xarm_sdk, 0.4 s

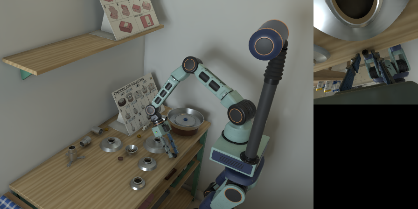R 350 62 809, -63 10 -77, -16 -99 0, 41. Base. Camera -223 1291 1897, 43 -75 -50, -85 -53 6
arm.set_servo_cartesian([349.7, 62.3, 808.6, 180.0, 39.9, -9.2])
arm.set_gripper_position(255)
base.move(0.0, 0.0, 0.0)

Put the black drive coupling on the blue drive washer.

arm.set_servo_cartesian([349.3, 62.3, 805.9, 180.0, 39.8, -9.2])
base.move(-0.2, 0.0, 0.0)
